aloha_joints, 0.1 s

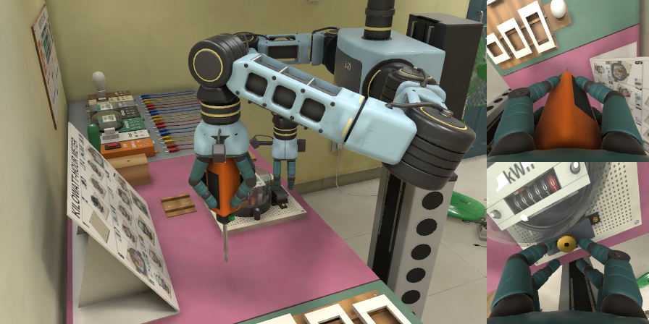R joints 90 14 -105 125 -99 77 30, 265 11 63, 0 0 -100, -15 -99 0, 31, tips 19 -24 131, 19 23 131, -19 21 130, -19 -20 130. L joints 100 75 -80 102 -84 108 23, 435 389 260, 0 0 -100, 100 -9 0, 19, tips 19 17 130, 19 -18 130, -19 -17 130, -19 17 130. Torso joints 673. Base. Camera 447 973 612, -7 -89 -45, -100 8 -1
[1.739, 1.317, -1.394, 1.774, -1.462, 1.893, 0.393, 0.17, 0.019, 0.017, 0.130, 0.019, -0.018, 0.130, -0.019, -0.017, 0.130, -0.019, 0.017, 0.130, 1.578, 0.249, -1.839, 2.173, -1.722, 1.347, 0.524, 0.28, 0.019, -0.024, 0.131, 0.019, 0.023, 0.131, -0.019, 0.021, 0.130, -0.019, -0.020, 0.130, 0.673, 0.000, 0.000, 0.000]

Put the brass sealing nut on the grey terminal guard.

[1.741, 1.316, -1.393, 1.775, -1.461, 1.895, 0.394, 0.04, 0.017, -0.010, 0.116, 0.022, 0.025, 0.097, -0.016, 0.025, 0.099, -0.016, -0.026, 0.098, 1.578, 0.249, -1.839, 2.174, -1.722, 1.347, 0.525, 0.27, 0.019, -0.024, 0.131, 0.019, 0.024, 0.131, -0.019, 0.024, 0.131, -0.019, -0.023, 0.131, 0.673, 0.000, 0.000, 0.000]
